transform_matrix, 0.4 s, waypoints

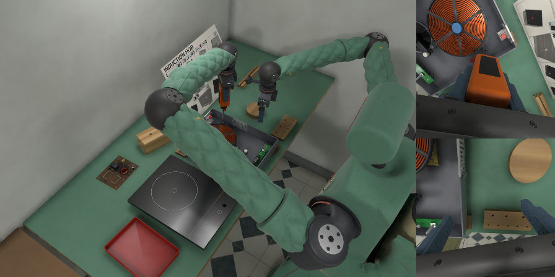R 579 -278 132, 0 0 -100, 39 -92 0, 110. L 716 -174 212, 0 1 -100, 78 -63 -1, 42. Base. Camera 1 787 1289, 42 -51 -75, -76 -64 0
right matrix: 0.922 0.387 0.002 0.579 0.387 -0.922 -0.001 -0.278 0.001 0.002 -1.000 0.132; gripper: 0.110
left matrix: 0.625 0.780 -0.002 0.716 0.780 -0.625 0.006 -0.174 0.003 -0.006 -1.000 0.212; gripper: 0.042
base: 0.000 0.000 0.000

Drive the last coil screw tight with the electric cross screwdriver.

right matrix: 0.922 0.387 0.001 0.579 0.387 -0.922 -0.001 -0.278 0.001 0.001 -1.000 0.132
left matrix: 0.626 0.780 -0.003 0.716 0.780 -0.626 0.001 -0.174 -0.001 -0.003 -1.000 0.202; gripper: 0.032
